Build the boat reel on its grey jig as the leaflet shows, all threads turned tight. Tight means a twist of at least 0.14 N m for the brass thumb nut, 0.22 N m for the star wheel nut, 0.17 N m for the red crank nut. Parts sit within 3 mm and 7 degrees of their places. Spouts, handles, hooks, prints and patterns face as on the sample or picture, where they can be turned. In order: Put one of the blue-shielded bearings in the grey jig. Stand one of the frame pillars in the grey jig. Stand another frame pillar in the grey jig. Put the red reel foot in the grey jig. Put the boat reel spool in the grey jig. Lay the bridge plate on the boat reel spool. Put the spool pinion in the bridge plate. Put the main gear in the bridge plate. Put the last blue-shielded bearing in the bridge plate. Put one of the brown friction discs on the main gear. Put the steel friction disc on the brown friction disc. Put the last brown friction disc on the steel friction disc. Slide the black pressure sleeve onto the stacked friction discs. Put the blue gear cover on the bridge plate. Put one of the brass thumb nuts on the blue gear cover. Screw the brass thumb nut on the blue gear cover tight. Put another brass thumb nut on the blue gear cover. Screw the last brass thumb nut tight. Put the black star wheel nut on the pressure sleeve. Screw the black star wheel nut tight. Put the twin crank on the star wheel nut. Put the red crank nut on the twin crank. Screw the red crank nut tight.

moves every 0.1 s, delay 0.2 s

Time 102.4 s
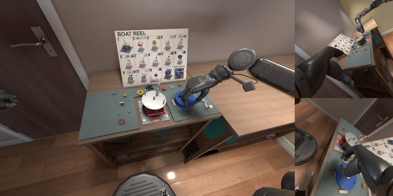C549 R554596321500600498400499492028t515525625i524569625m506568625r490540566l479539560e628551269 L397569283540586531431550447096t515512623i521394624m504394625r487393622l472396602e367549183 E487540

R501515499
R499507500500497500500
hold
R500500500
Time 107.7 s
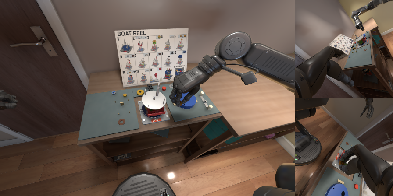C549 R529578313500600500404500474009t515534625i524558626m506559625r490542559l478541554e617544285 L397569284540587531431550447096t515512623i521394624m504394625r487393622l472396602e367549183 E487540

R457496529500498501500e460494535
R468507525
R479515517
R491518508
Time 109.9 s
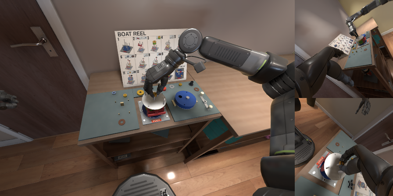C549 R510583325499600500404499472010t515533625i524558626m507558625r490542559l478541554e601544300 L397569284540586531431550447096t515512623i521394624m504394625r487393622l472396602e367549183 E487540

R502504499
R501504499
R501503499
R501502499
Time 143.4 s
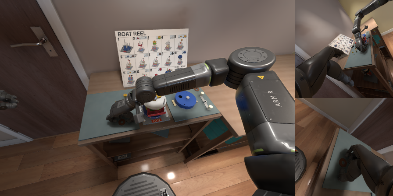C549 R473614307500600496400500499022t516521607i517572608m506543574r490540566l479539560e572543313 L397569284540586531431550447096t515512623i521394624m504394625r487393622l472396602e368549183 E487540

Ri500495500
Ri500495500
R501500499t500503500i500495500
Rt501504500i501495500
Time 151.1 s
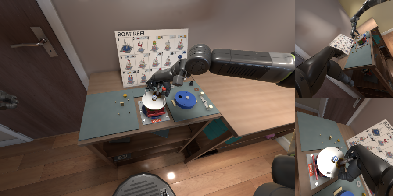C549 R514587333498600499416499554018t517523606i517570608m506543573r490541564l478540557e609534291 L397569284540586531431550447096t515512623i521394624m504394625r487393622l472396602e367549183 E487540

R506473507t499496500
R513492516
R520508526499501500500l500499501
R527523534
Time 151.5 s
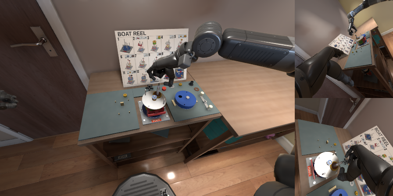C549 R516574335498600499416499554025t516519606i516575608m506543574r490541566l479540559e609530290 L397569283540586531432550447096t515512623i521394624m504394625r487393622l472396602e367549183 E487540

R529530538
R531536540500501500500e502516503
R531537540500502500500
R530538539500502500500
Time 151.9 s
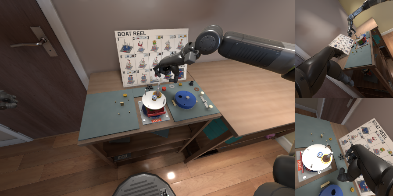C549 R526585349498600498416499555025t516519606i516575608m506543574r490541566l478539560e610537291 L397569283540586531431550447096t515512623i521394624m504394625r487393622l472396602e367549183 E487540

R529540537500502500500
R525539533
R522537528500501500500
R514529519500501500500
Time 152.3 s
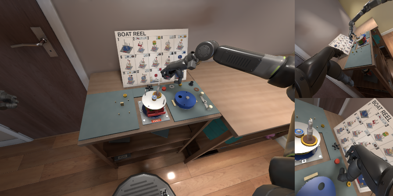C549 R536599362498600497417500556025t516519606i516575608m506543574r490541566l478539560e609544294 L397569284540586531431550447096t515512623i521394624m504394625r487393622l472396602e367549183 E487540

R508522510
R503511503e498501502
Re499498501
hold
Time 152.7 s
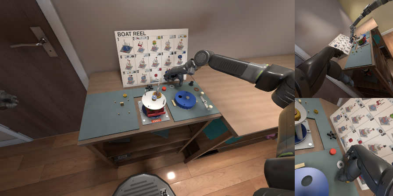C549 R541610369498600497418500557025t516519606i516575608m506543574r490541566l478539560e607548296 L397569284540587531431550447096t515512623i521394624m504394625r487393622l472396602e367549183 E487540

R500499499
hold
hold
hold
R501503499
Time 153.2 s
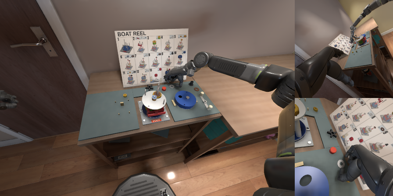C549 R541610369498600497418500557025t516519606i516575608m506543574r490541566l478539560e607548296 L397569283540587531431550447096t515512623i521394624m504394625r487393622l472396602e367549183 E487540

R501508499
R501510499
R501509499
hold
hold
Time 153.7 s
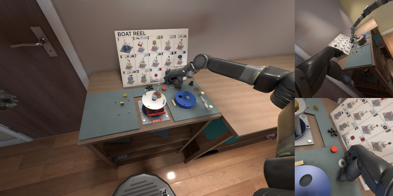C549 R541613369498600497418500557025t516519606i516575608m506543574r490541566l478539560e607549296 L397569283540587531431550447096t515512623i521394624m504394625r487393622l472396602e367549183 E487540

hold
R500499499
hold
R500500499t500502500i500497500
Rt501505500i501495500
Ri501495500
Ri501495500
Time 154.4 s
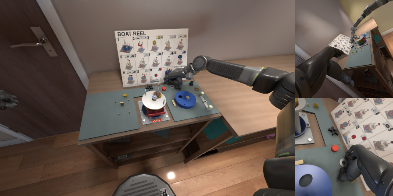C549 R541615369498600497418500557024t516520606i516574608m506543574r490541566l478539560e606550296 L397569283540587531431550447096t515512623i521394624m504394625r487393622l472396602e367549183 E487540

Rt500501500i500495500
Rt500502500i500495500
Rt500503500i500495500
Rt500501500i500499500
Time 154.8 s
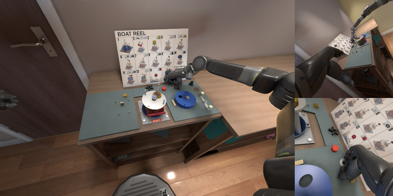C549 R541615369498600497418500557016t517524606i517567608m506543574r490541566l478539560e606550296 L397569283540587531431550447096t515512623i521394624m504394625r487393622l472396602e367549183 E487540

Rt500502499i500498499m500500499
Rt500505498i501495498m500500497r500500497l501501498
R501500500t500506498i501493497
Rm500500497r500500497l501501497
Rm500500497r500500497
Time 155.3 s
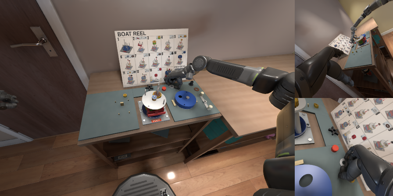C549 R541615369498600497418500557015t517525607i517566608m506543571r490541563l479540558e606550296 L397569284540586531431550447096t515512623i521394624m504394625r487393622l472396602e367549183 E487540

Rm500500497l501500498
Rm500500497r500500497l500500498
hold
Rm500500497r500501497l500500498
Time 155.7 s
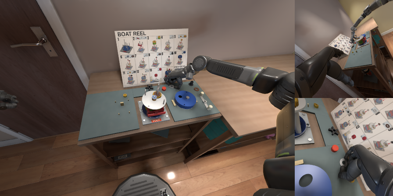C549 R541615369498600497418500557015t517525607i517566608m506544568r490541560l479540555e606550296 L397569284540586531431550447096t515512623i521394624m504394625r487393622l472396602e367549183 E487540

hold
R501497499m500500497r500501497l500501498
R501491499
R500481498
R497469496t500506497m500501499r500501499l500501499
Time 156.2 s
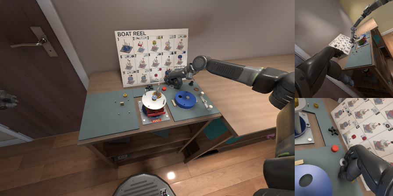C549 R542614369498600497418500557015t517525607i517566608m506544564r490542557l478541553e607549296 L397569283540587531431550447096t515512623i521394624m504394625r487393622l472396602e367549183 E487540

R493460490
R488454483500499499500e505480493
R482452474e505477492
R477453468e504476492
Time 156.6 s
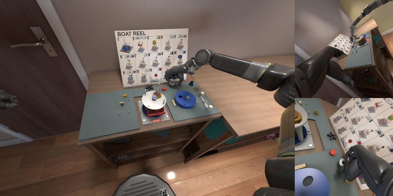C549 R539600366498600497418500557015t517525607i517566608m506545563r490542556l478542551e608544294 L397569283540587531431550447096t515512623i521394624m504394625r487393622l472396602e367549183 E487540

R475458464500499500500e504480492
R473461462500498500500e501483494
R471466460e500483495
R469469458e497482497
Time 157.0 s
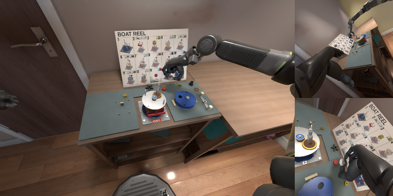C549 R531586355499600498417500556015t517525607i517566608m506545563r490542556l478542551e610536291 L397569284540586531431550447096t515512623i521394624m504394625r487393622l472396602e367549183 E487540

R470475458500499500500e496483498
R472481461500498500500e494485500
R478490470
R486501480
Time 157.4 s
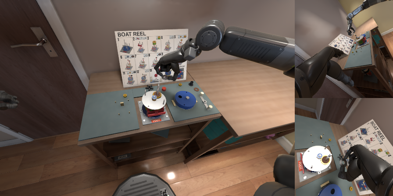C549 R519575339499600498416500555015t517525607i517566608m506545563r490542556l478542551e608530290 L397569284540586531431550447096t515512623i521394624m504394625r487393622l472396602e367549183 E487540

R494506490
R499505496
R500501499
hold
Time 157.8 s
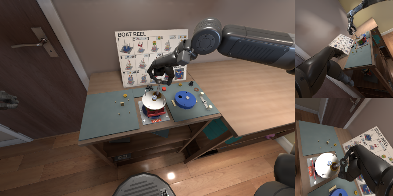C549 R514575332499600498416500554015t517525607i517566608m506545563r490542556l478542551e607529291 L397569284540586531431550447096t515512623i521394624m504394625r487393622l472396602e367549183 E487540

hold
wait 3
R502500499499500501500
R503502500498500502500
R503504500498500502500
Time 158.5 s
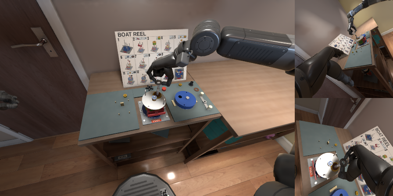C549 R513575332499600498416500554015t517525607i517566608m506545563r490542556l478542551e607529291 L397569284540586531431550447096t515512623i521394624m504394625r487393622l472396602e367549183 E487540

R502505500
R501505499
R501505499
R501505500
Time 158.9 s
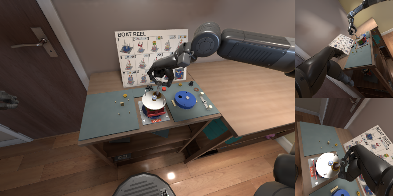C549 R514577332497600495416500554015t517525607i517566608m506545563r490542556l478542551e608530291 L397569284540586531431550447096t515512623i521394624m504394625r487393622l472396602e367549183 E487540

R501505500
R501505500
R501505499
R501505499
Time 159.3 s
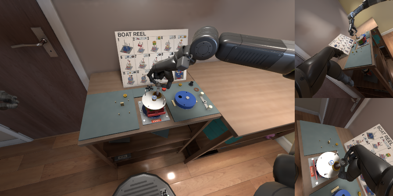C549 R514579332497600495416500554015t517525607i517566608m506545563r490542556l478542551e608531291 L397569284540586531431550447096t515512623i521394624m504394625r487393622l472396602e367549183 E487540

R501505500
R501505500
R501505500
R501504499
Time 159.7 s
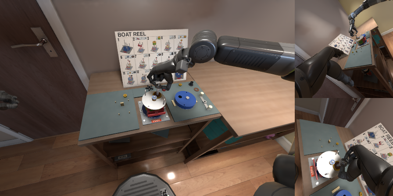C549 R514581332497600495416500554015t517525607i517566608m506545563r490542556l478542551e608532291 L397569284540586531431550447096t515512623i521394624m504394625r487393622l472396602e367549183 E487540

hold
hold
hold
R501506500
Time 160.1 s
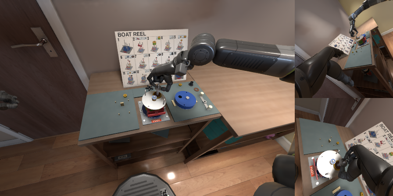C549 R514583332497600495416500554015t517525607i517566608m506545563r490542556l478542551e608533291 L397569284540586531431550447096t515512623i521394624m504394625r487393622l472396602e367549183 E487540

R501514500
R501520499
R501519499e500504501
R501516499
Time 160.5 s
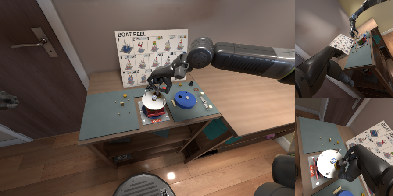C549 R514588332497600495416500554015t517525607i517566608m506545563r490542556l478542551e609535292 L397569284540586531431550447096t515512623i521394624m504394625r487393622l472396602e367549183 E487540

R501511500
R501506500
hold
hold
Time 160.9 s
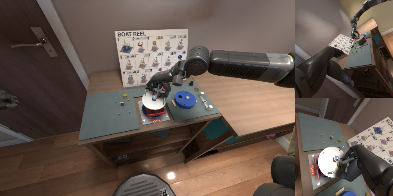C549 R514592332497600495416500554015t517525607i517566608m506545563r490542556l478542551e608535292 L397569284540586531431550447096t515512623i521394624m504394625r487393622l472396602e367549183 E487540

R501499499t500504498i501495498
Rt500501499i500498499
Rt500499500i500501500
Rt500498500
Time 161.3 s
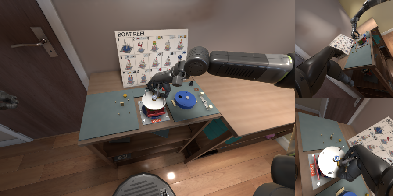C549 R514592332497600495416500554015t517525607i517567608m506545563r490542556l478542551e608535292 L397569284540586531431550447096t515512623i521394624m504394625r487393622l472396602e367549183 E487540

Rt500497500i500502500
Rt500497500i500503500
Rt500499500
hold
R501497500
R501488500
